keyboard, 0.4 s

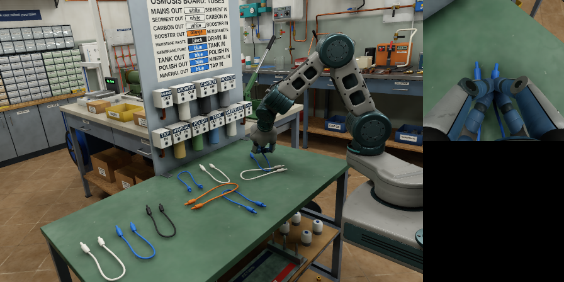R 166 480 1193, -3 79 61, 73 44 -53, 2, tips 0 -8 160, 11 0 160, 0 13 158, -12 0 158. Base. Camera 538, -3 34 94, 100 8 0

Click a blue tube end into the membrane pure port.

> d3 r6 s3 k2 e9 j9 x2 thumb 0 -1 1 index 1 0 0 middle 0 1 0 ring -1 0 0
